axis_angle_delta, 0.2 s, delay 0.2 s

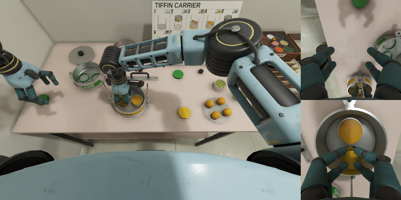R 394 117 66, 0 0 -100, -100 10 0, 14, tips 19 -16 130, 19 14 129, -19 14 129, -19 -14 129. L 363 401 160, 0 0 -100, 100 -9 0, 67, tips 18 42 131, 19 -42 131, -19 -42 131, -19 42 131. Base. Head 0 63. Camera 116 3 575, 45 0 -89, 0 -100 0

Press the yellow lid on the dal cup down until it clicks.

right position: 0.0 0.0 -1.1; gripper: 2.4; thumb: 0.0 -0.4 0.1; index: 0.0 0.6 0.2; middle: 0.0 0.6 0.2; ring: 0.0 -0.6 0.2
left position: 0.0 0.0 0.0; gripper: 6.8; thumb: 0.0 0.0 0.0; index: 0.0 0.0 0.0; middle: 0.0 0.0 0.1; ring: 0.0 0.0 0.0
base: 0.0 0.0 0.0
head: -0.1 -0.1
